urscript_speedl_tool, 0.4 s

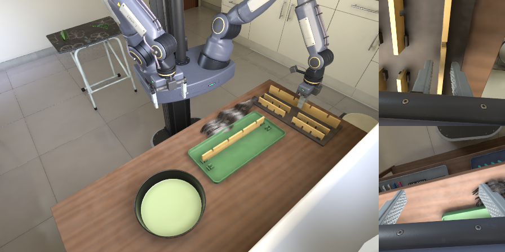R -97 585 703, 0 100 0, 88 0 47, 110. L 487 705 795, 0 100 0, 76 0 65, 26. Base. Camera 748, -3 72 69, 100 4 0

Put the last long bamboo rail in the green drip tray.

speedl(in_tool([0.000, 0.000, 0.000, 0.00, 0.00, 0.00]), a=5) # right
rq_move(0) # right
speedl(in_tool([0.000, 0.000, 0.000, 0.00, 0.00, 0.00]), a=5) # left
rq_move(255) # left
set_base([0.000, 0.000, 0.000])
